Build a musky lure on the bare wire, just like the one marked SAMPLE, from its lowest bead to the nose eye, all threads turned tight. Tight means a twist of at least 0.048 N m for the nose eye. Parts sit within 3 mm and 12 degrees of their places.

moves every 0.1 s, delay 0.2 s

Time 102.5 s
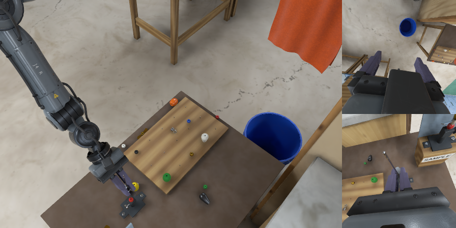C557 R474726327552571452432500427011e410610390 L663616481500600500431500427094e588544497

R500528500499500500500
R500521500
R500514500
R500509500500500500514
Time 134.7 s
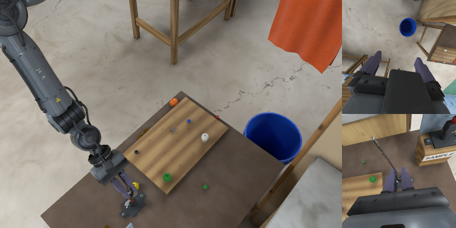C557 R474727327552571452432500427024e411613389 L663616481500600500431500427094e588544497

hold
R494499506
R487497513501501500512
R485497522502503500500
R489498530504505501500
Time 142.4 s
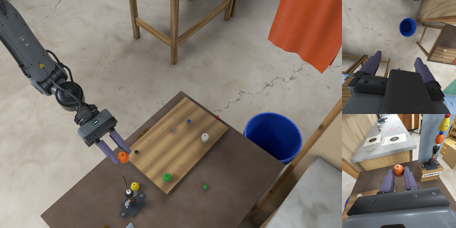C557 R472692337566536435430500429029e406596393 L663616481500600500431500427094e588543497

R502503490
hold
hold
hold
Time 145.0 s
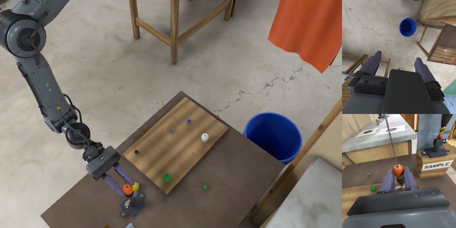C557 R473725329569533435432498427030e414631392 L663616481500600500431500427094e588543497

hold
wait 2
R494498506
R488497513500500500485
R487498522501500501500
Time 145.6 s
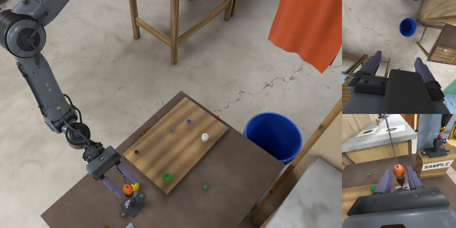C557 R473724329569533435432498427044e414631392 L663616481500600500431500427094e588543497

R493500529502500501500
R509504534503500502500
R525510537504500504500
R532512537505500505500
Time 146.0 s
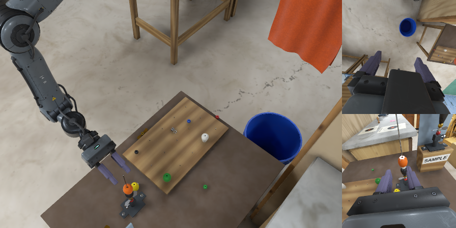C557 R469724340568536436432499427033e412627393 L663616481500600500431500427094e588543497

R533512537505500505500
R532512537505500505500
R532512538505500505500
R532512538505499505500
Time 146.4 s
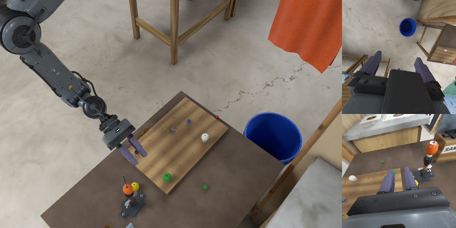C557 R482729357565545439432499427029e412628393 L663616481500600500431500427094e588543497

R531512537505500504500
R531512538505500504500e511521501
R532512538505500505500
R532511537505500505500
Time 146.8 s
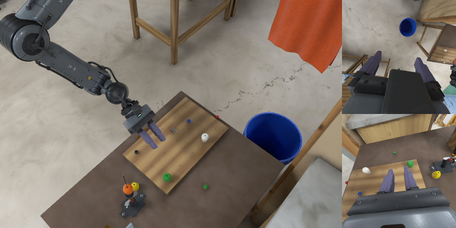C557 R497735374561554442432499427029e415635394 L663616481500600500431500427094e588543497

R531512538505500505500
R531512538505500505500
R531512538505500505500
R530511535505500504500
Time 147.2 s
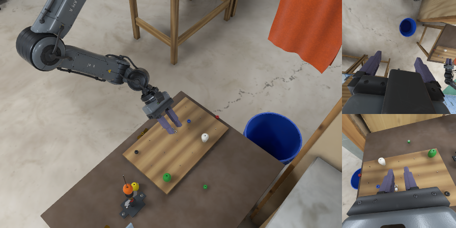C557 R511740391556563447432499427029e421647396 L663616481500600500431500427094e588544497

R527511531504500504500e522525509
R517513520503500503500
R507514509
R500510502
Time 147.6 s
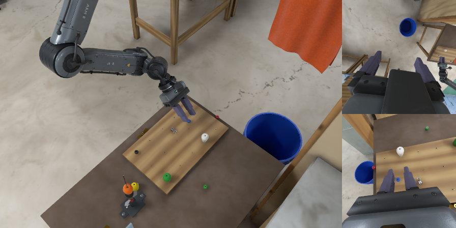C557 R523745405552570451432500427029e430659400 L663616482500600500431500427094e588544497

hold
R500500500
hold
R500501501
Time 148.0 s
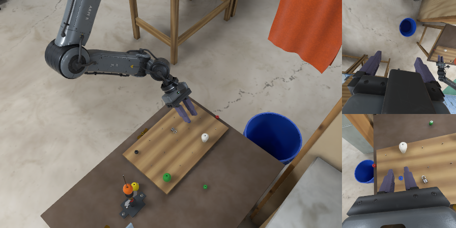C557 R524749406552571452432500427029e433662402 L663616481500600500431500427094e588544497

R500505501
R499510501500499500500
R499512500
R500511500
R500509500
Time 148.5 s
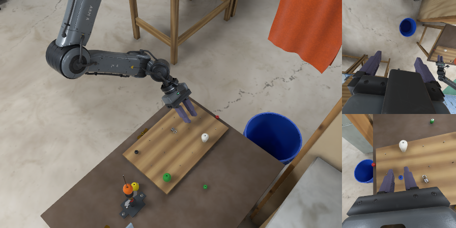C557 R524751407552571452432500427029e433663403 L663616481500600500431500427094e588544497

R500507500
R500504500
hold
hold
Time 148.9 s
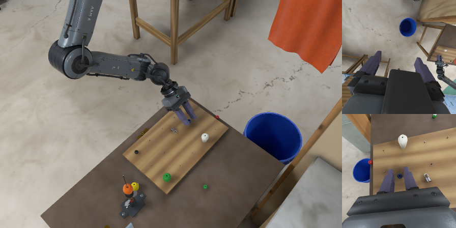C557 R524755407552571452432500426029e434665404 L663616481500600500431500427094e588544497

R500500500500500501481
hold
hold
hold
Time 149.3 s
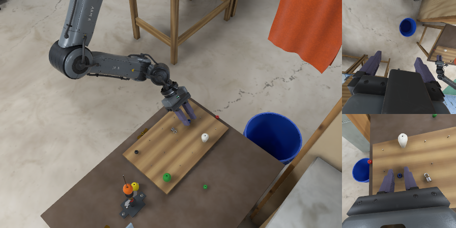C557 R524756407552571452432500426029e434665404 L663616481500600500431500427094e588544497

hold
hold
R500500500500500500495
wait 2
R499491499
R498482497
R492477488
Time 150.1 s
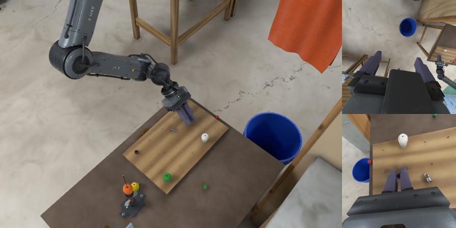C557 R524755407552571452432500426014e434665404 L663616481500600500431500427094e588544497

R485475478
R480473470
R477471467
R476471465
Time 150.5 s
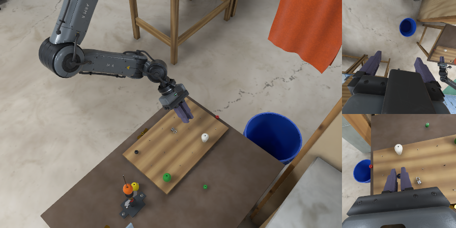C557 R520746402551571452432499426014e429657399 L663616482500600500431500427094e588544497

R476471464
R476470465
R476471466
R476471465
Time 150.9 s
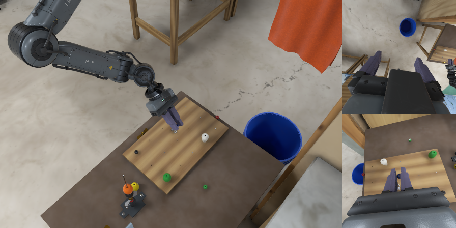C557 R510733386552571452432500426014e418637391 L663616481500600500431500427094e588544497

R476471465
R476471465
R476471465
R476471465
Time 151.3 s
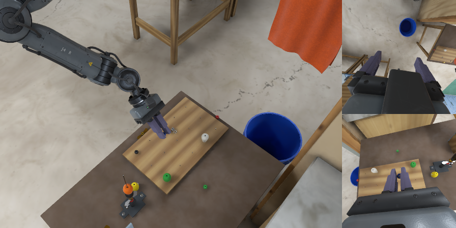C557 R499720371552571452432500426014e411615390 L663616481500600500431500427094e588544497

R476471465
R476471465e490466514
R476471465e492470514
R476471465
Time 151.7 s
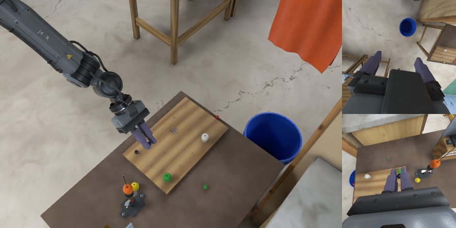C557 R488706355552571452432500426014e407595393 L663616481500600500431500427094e588544497

R477473466
R483480468
R490490470
R496498475
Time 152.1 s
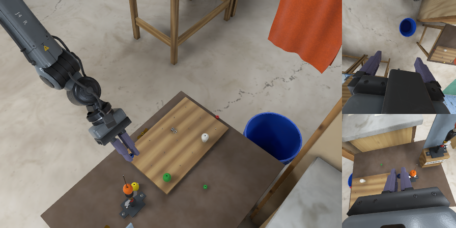C557 R477694339552571452432500426014e404583399 L663616481500600500431500427094e588544497

R499503481
R500503490
R500501497
hold
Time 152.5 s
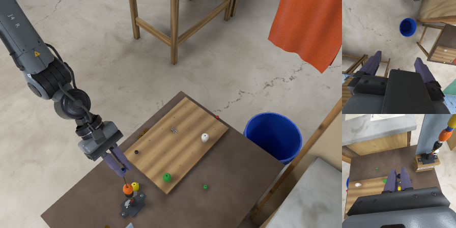C557 R475692328552571452432500426014e405585398 L663616481500600500431500427094e588544497

hold
hold
hold
R500500501
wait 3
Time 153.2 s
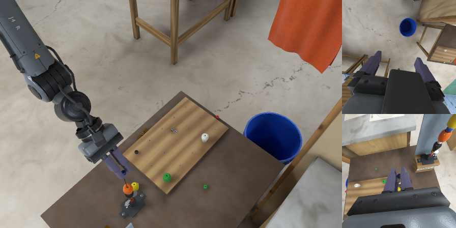C557 R475692328552571452432500426014e405585398 L663616481500600500431500427094e588544497

R499502499
R499504499
R499506500
R500507500
R500509499
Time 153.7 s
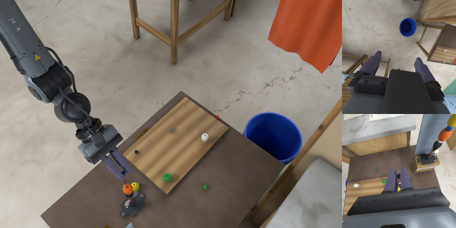C557 R474693328552571452432500426014e405586397 L663616481500600500431500427094e588544497

R500513500
R500518500
R500524500
R500529500
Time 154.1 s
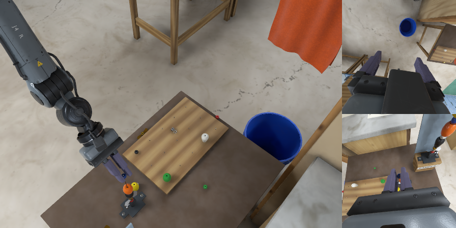C557 R474698327552571452432500426014e405589396 L663616481500600500431500427094e588544497

R500531500
R500526500
R500519500
R500513500
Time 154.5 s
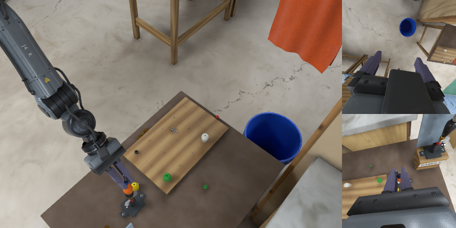C557 R474711327552571452432500426014e407598392 L663616481500600500431500427094e588544497

R500509500500500500515
hold
R500501500
hold
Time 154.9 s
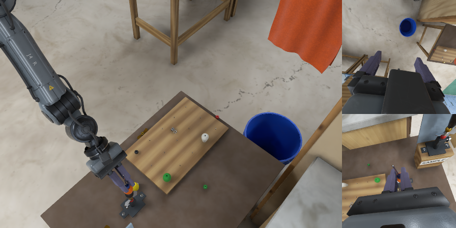C557 R474716327552571452432500426014e409604391 L663616481500600500431500427094e588544497

hold
hold
hold
hold
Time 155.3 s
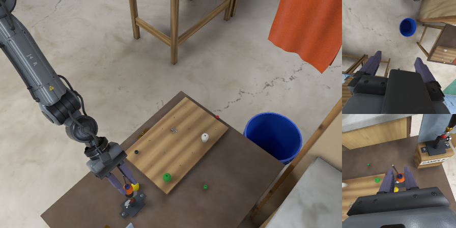C557 R474716327552571452432500426029e409604391 L663616481500600500431500427094e588544497

R494498506
R487497512500500500513
R482500519499501499500
R480506524498503498500
R485521527497506497500
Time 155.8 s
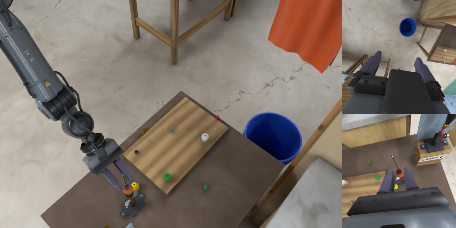C557 R470715331552571452432500427029e408601391 L663616481500600500431500427094e588544497

R493533525496508496500
R505540519495510495500
R514541509493511495500
R521539501494510495500
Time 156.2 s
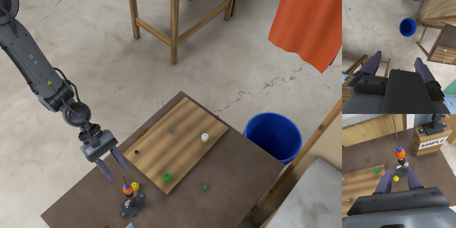C557 R465726342550566443425500434042e408606391 L663616481500600500431500427094e588544497

R522534496495508496500
R515526496497505498500
R506518499
R500509499
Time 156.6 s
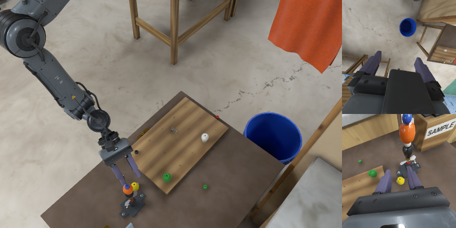C557 R474742342546557432417500444042e414630392 L663616481500600500431500427094e588544497

hold
hold
hold
R501506500500501500500
R501512500
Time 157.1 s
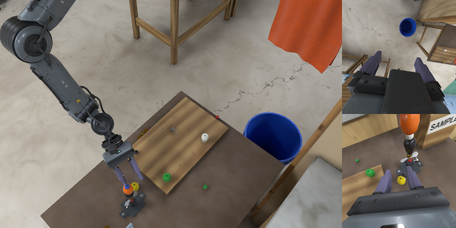C557 R474746342545557431416500445042e416636392 L663616481500600500431500427094e588544497

R501517501
R500518499e510515501
R500517500
R501513500
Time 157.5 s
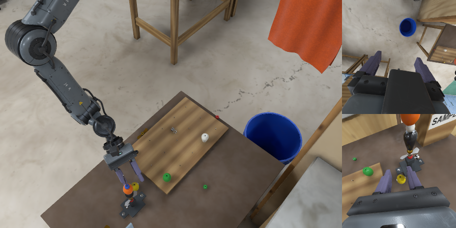C557 R475751342545557431416500446042e418640394 L663616481500600500431500427094e588544497

R499510501500500501500
R500507500
hold
R500501500
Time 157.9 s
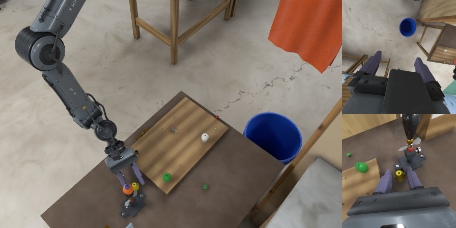C557 R475757342545557431416500446042e421645394 L663616481500600500431500427094e588544497

R500500500500500500480
R500500500
hold
hold
hold
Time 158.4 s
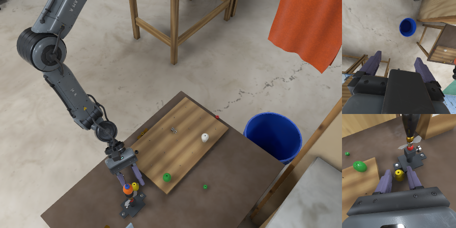C557 R475758342544557431416499446042e422646395 L663616481500600500431500427094e588544497

hold
hold
R500500500500500500493
R500500500500500500504
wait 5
R500492500
R500483500
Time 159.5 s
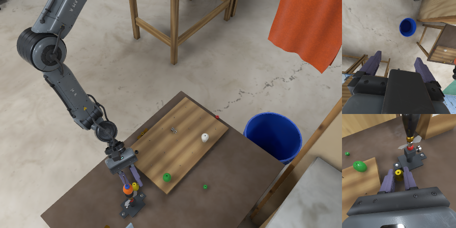C557 R475758342544557431416499446027e422646395 L663616481500600500431500427094e588544497

R499474498500499500500
R500468498500497500500
R500461498500496500500
R500455498500495499500
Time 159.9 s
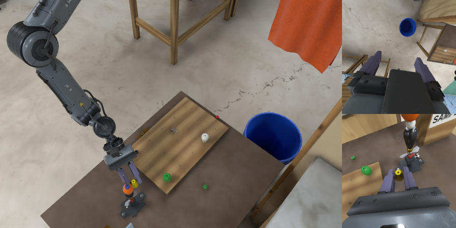C557 R475749342545557431417499445027e419640393 L663616481500600500431500427094e588544497

R499453497500494499500
R499453496500494500500
R499453496500495500500
R498453495500495500500
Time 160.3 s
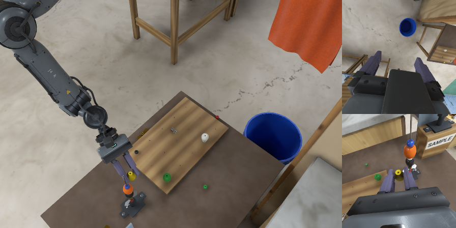C557 R474729341550557435421500439027e412622390 L663616481500600500431500427094e588544497

R497453493500494500500
R497454492500494500500
R497454492500494499500
R497457491500495499500
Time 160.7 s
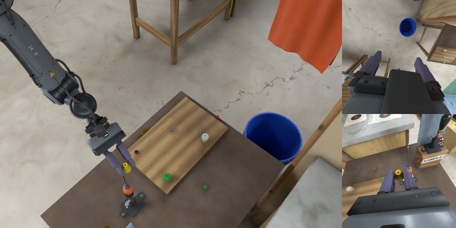C557 R473708338555557439426499432027e407602392 L663616481500600500431500427094e588544497

R500468486500496500500e495476511
R502482482500497500500
R504494482
R504501485
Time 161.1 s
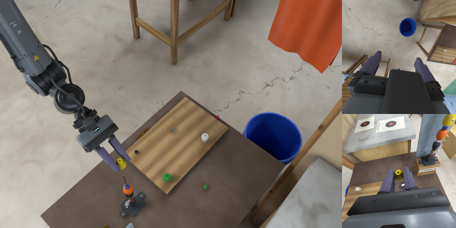C557 R473691333559557443431499427027e405586397 L663616481500600500431500427094e588544497

R503503491
R501501497
hold
hold
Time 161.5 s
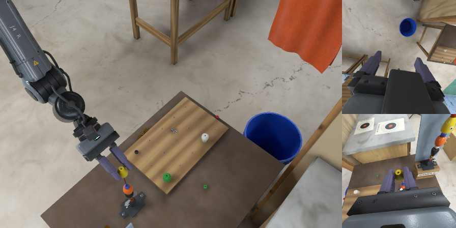C557 R474691328560557444432500427027e405588396 L663616481500600500431500427094e588544497

R500501500
R499503500
R499506500
R500507500
R501508500
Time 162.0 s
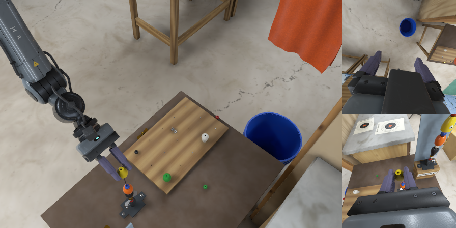C557 R474692328560557444432499427027e405588396 L663616481500600500431500427094e588544497

R500508500
R499506500500504500500
R499504500500509500500
R500504499500513500500
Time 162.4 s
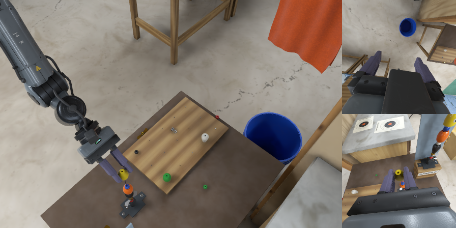C557 R474696327559557443431500428027e406591395 L663616481500600500431500427094e588544497

R499506499500516500500
R499506499500518500500
R499506500500519501500
R499505499500519501500
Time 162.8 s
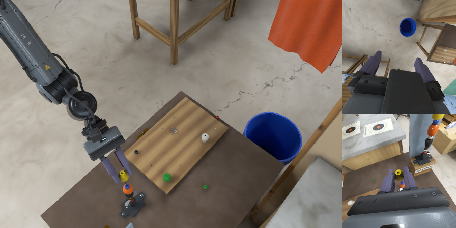C557 R473698327546557432417500444027e406593394 L663616481500600500431500427094e588544497

R499505499500518500500
R499506500500518500500
R498506500500518500500
R499506500500518500500
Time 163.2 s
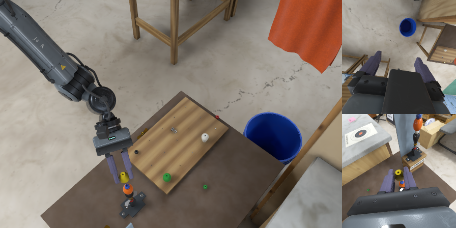C557 R473700327525557422405499470027e407599392 L663616481500600500431500427094e588544497

R499506500500519500500
R498507500500519500500
R499506500500518500500
R499505500500516500500
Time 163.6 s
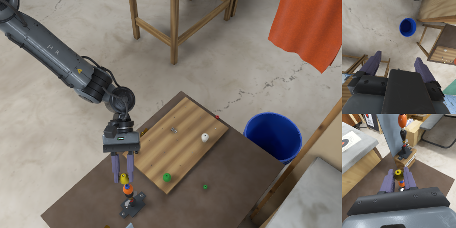C557 R472703327501557418400500498027e410607390 L663616481500600500431500427094e588544497

R499505500500515501500
R499505500501514501500
R499504500501514500500e518539497
R499505500500515500500e518553503
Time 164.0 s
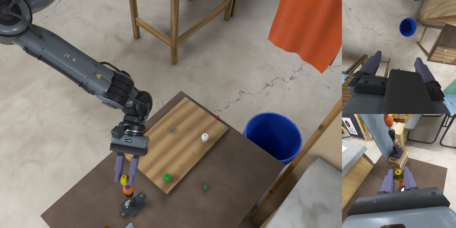C557 R472705327482557420402500522027e415615386 L663616481500600500431500427094e588544497

R500506500500514500500e519559511
R500504500500513500500e520565520
R501505500500512499500e518566532
R500506500499514500500e519562538
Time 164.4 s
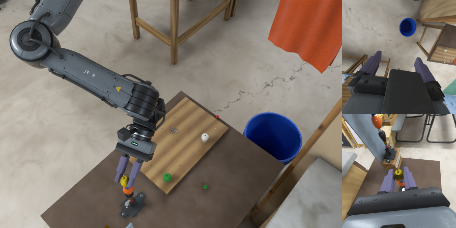C557 R472707327465557426409499542027e423636388 L663616481500600500431500427094e588544497

R499507501499517500500e522547532
R498507501500518500500e522529520
R498506501500518500500e519517510
R499505502500515500500e514509504
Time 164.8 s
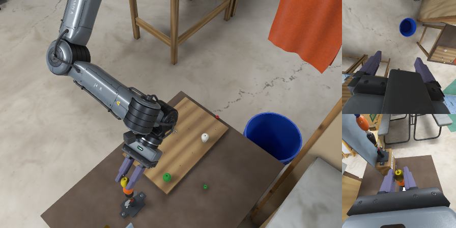C557 R471710327448557436422500563027e433663402 L663616482500600500431500427094e588544497

R499504502500511500500e509504501
R499504501500506500500e504501499
R500505500500502500515
R500504500
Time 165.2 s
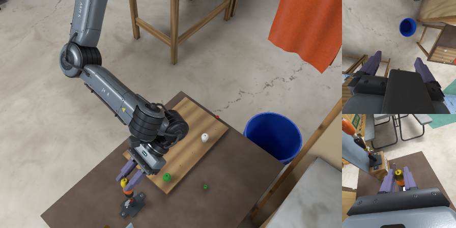C557 R470711328436557448437500577027e440668405 L663616481500600500431500427094e588544497

hold
hold
hold
hold
